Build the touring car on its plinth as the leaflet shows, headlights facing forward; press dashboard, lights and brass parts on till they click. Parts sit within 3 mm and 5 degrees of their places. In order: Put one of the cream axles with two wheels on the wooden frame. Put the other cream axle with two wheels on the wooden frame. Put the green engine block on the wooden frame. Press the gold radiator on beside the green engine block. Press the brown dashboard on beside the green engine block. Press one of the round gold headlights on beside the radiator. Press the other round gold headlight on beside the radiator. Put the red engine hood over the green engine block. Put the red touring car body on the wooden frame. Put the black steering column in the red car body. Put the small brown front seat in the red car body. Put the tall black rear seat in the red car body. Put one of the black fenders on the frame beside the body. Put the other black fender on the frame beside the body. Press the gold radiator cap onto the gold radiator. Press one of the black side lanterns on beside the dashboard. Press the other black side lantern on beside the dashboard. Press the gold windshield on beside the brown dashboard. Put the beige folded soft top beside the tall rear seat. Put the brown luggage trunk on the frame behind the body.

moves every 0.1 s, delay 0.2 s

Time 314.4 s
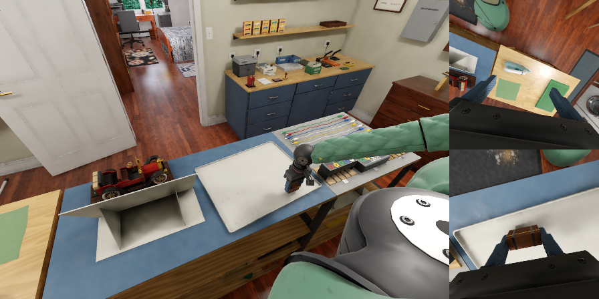C542 R580686391500600500408500460059e664556333 L308534222500600499417500445110e354506108 E466541

R435476506500512500500
R434478506500512500500
R436478505500512500500e463503543
R436477504500513500500e460500543
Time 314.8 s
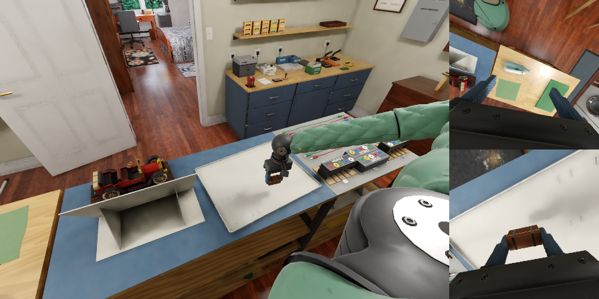C542 R555676394500600500403500476059e656558345 L308535222500600499417500445110e354506108 E466541

R435476504501513501500
R435478502500512501500
R434477503500512500500
R436478503500512500500e446498539
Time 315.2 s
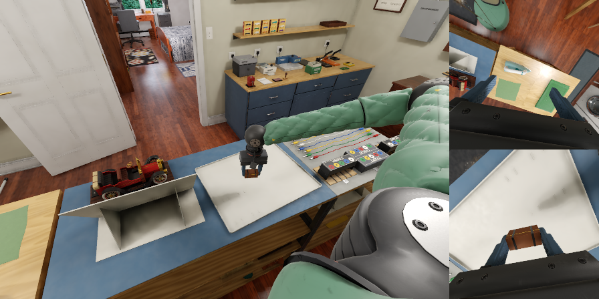C542 R528667396500600501400500494059e640559361 L308534222500600499417500445110e355506107 E466541

R435477502500513501500
R435477501500513501500
R435478500500513500500
R436482499500512500500e437497529
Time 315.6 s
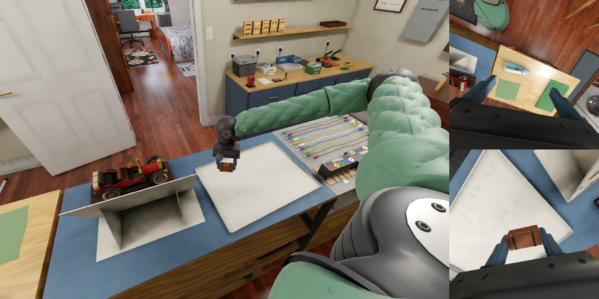C542 R500658397500600500401500513059e620558377 L308535222500600499417500445110e356506107 E466541

R434486498500513501500
R434491498501513501500
R433495497500513500500
R433495496500513500500e429505516
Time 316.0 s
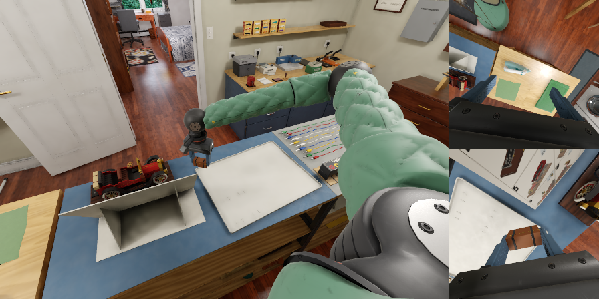C542 R472651397500600500405500531059e596557389 L309535221500600499417500445110e356506107 E466541

R433495495501513501500e428503512
R434494495501513501500
R434495494500513501500
R435495493500513501500
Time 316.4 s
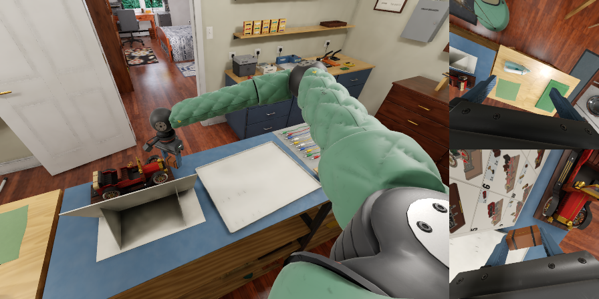C542 R443650395501600500413501549059e568559395 L309535221500600499417500445110e357506106 E466541

R434495492501513501500
R433497491501513500500e426506493
R433500490500513500500e426506489
R434503490500513501500
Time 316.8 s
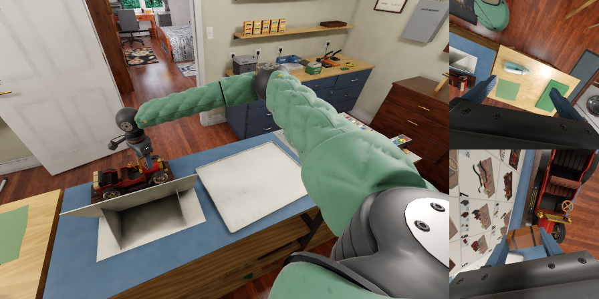C542 R415649393501600500424500565059e542561396 L309535221500600499417500445110e357506106 E466541

R433506489500513501500
R434507490501513501500
R435507490501513501500
R439510490501512501500
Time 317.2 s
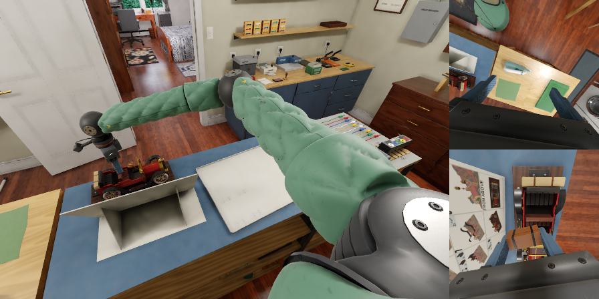C542 R386651389501600499438501579059e514564391 L310535221500600499417500445110e358506106 E466541

R442513489501511501500
R456519492501508501500
R473527495501506501500
R489537499
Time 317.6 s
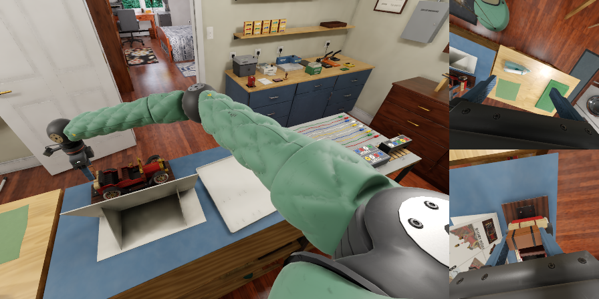C542 R360656385501600500452500588059e487570380 L310535222500600499417500445110e359506107 E466541

R499539501
R504534502500500500500
R503523501
R502512499
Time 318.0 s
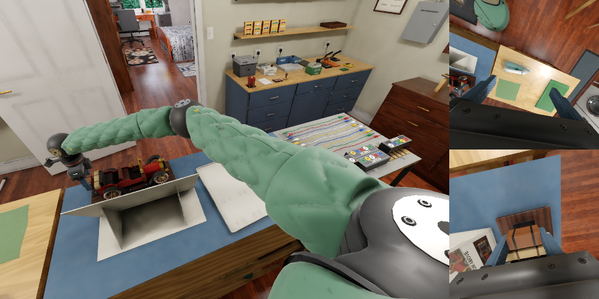C542 R355672384500600500456500590059e478579372 L311535222500600499417500445110e359506107 E466541

R501502499
hold
hold
hold
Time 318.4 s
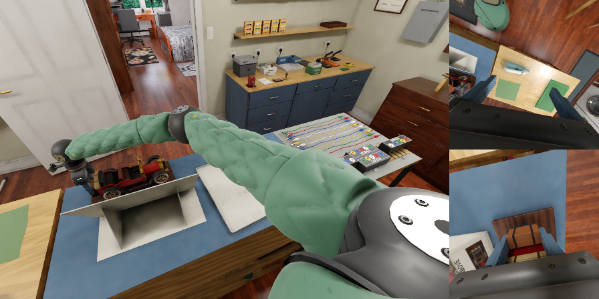C542 R355677384500600500456500590059e477583370 L310535222500600500417500445110e359506107 E466541

hold
R503498501
R504498501
hold
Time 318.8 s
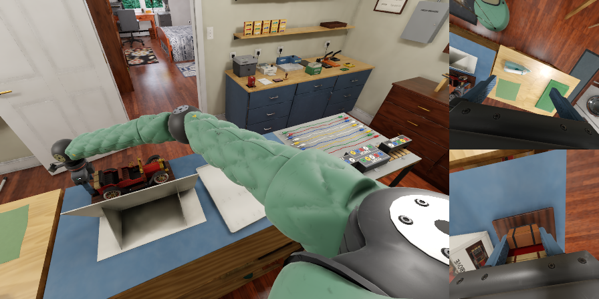C542 R355677384500600500456500590059e477583370 L310535222500600499417500445110e359506107 E466541

hold
hold
R502498499
R503499499
R504500500
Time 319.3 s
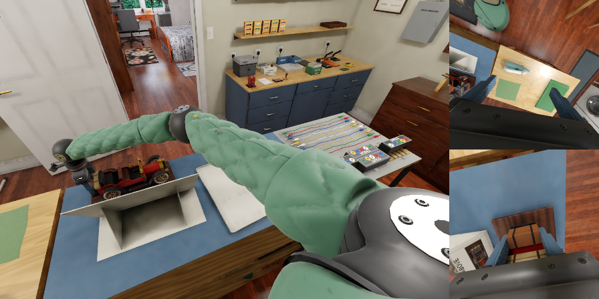C542 R356677384500600500456500590059e477583371 L310535222500600500417500445110e359506107 E466541

R503502500
R502503500
R501503499
R502503499
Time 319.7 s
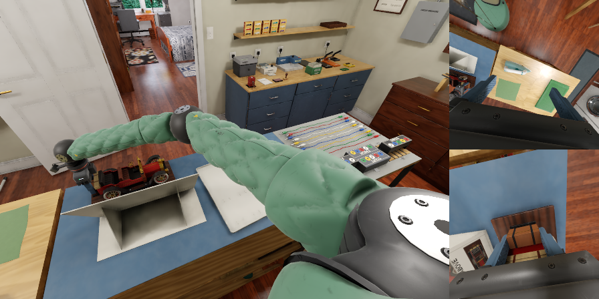C542 R356678384500600500456500590059e478583371 L310535222500600500417500445110e358506107 E466541

hold
hold
hold
R502499500500500500510
R502499500500500500507
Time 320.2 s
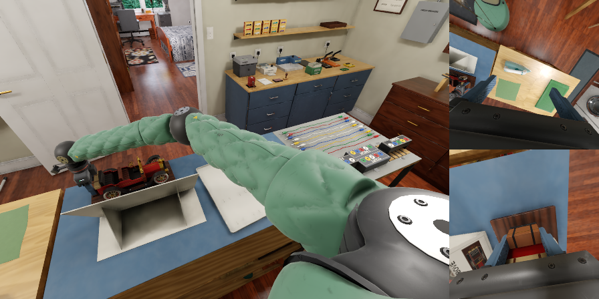C542 R356679384500600500456500590059e477584371 L310535222500600500417500445110e358506107 E466541

hold
hold
R501498499
hold
hold
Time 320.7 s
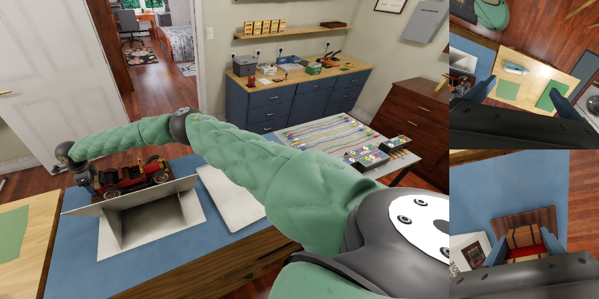C542 R356679385501600500456500590066e477584370 L310535222500600499417500445110e358506107 E466541

hold
hold
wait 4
R501498499
hold
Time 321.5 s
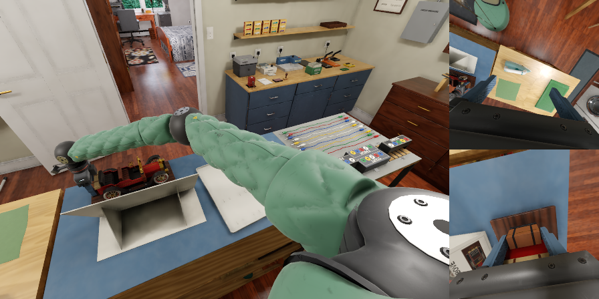C542 R356679384501600500456500590066e477584370 L310535222500600499417500445110e358506107 E466541

hold
hold
R502488500
R502474500
R502457500
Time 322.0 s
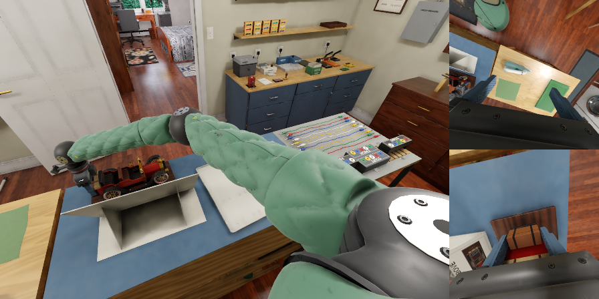C542 R356679384501600500456500590066e477584370 L310535222500600500417500445110e359506107 E466541

R502446498500500500540
R504438497500500500540
R509437495500500500540
R518443487500500500525e511470511
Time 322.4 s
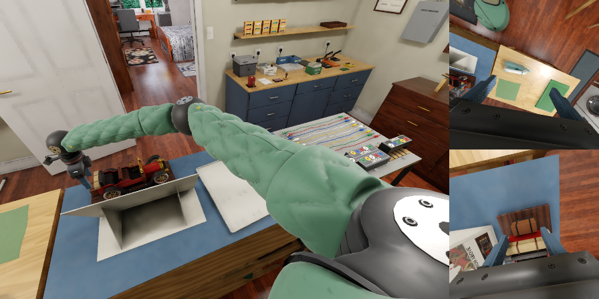C542 R356664384500600500456500590066e480575374 L310535222500600499417500445110e359506106 E466541

R528457480e518476513
R533471476e522484513
R533482477499500500500
R526492481
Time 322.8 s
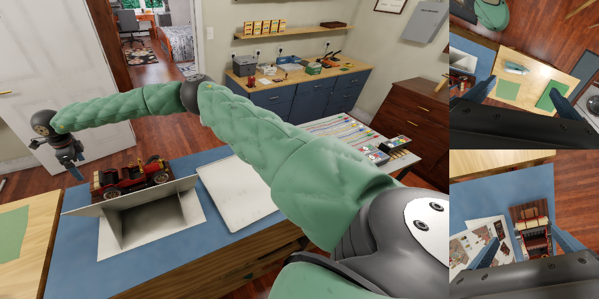C542 R363641379500600501456499590110e488562381 L310535222500600500417500445110e359506107 E466541

R519497486
R511500492
R505500497
hold
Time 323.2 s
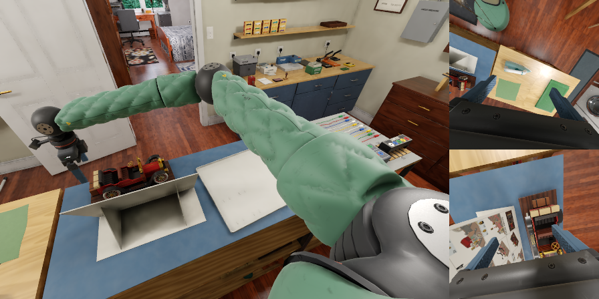C542 R373636371500600500456500590110e497557386 L310534222500600500417500445110e358506107 E466541

hold
hold
hold
hold
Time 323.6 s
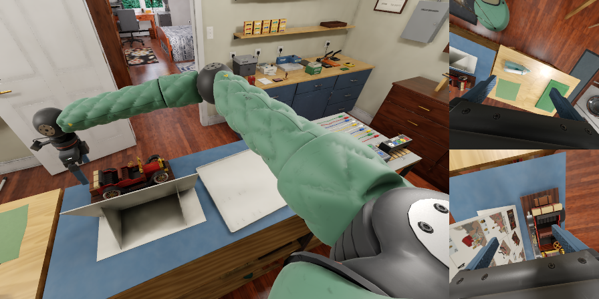C542 R374636371500600500456500590110e499558386 L310534222501600500417500445110e358506107 E466541

hold
hold
hold
hold
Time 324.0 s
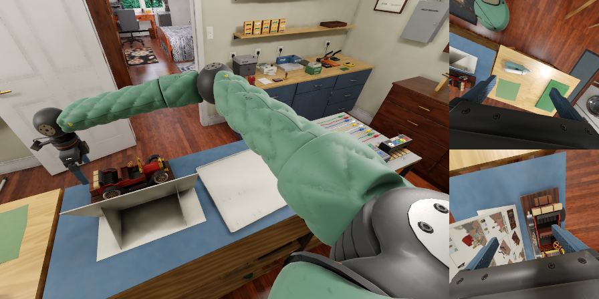C542 R374636371500600500456500590110e498558386 L310534222500600500417500445110e358506107 E466541

hold
hold
hold
hold
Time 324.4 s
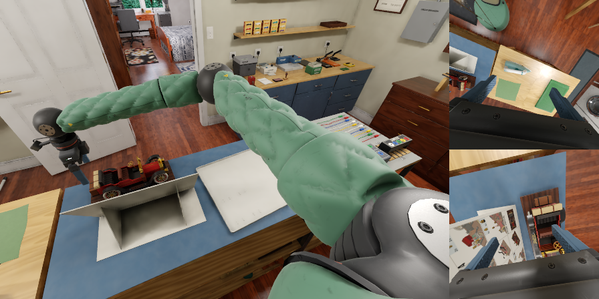C542 R374636371500600500456500590110e499558386 L310534222500600500417500445110e358506107 E466541

hold
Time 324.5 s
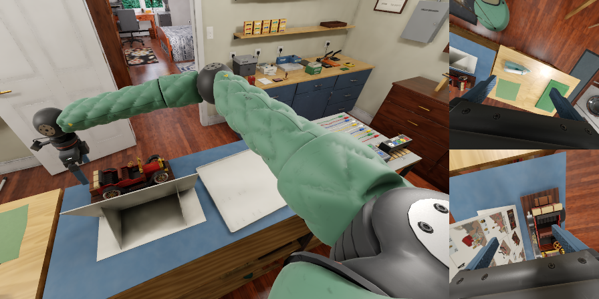C542 R374636371500600500456500590110e499558386 L310534222500600500417500445110e358506107 E466541

hold
R501498499
done
